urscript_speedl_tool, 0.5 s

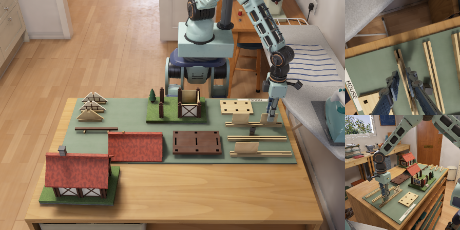R 405 997 1145, 1 100 -1, -1 -1 -100, 20. Base. Camera 1069, 0 66 75, 100 0 0

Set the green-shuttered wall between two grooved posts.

speedl(in_tool([0.000, 0.000, 0.000, 0.00, 0.00, 0.00]), a=5)
rq_move(255)
set_base([0.000, 0.000, 0.000])
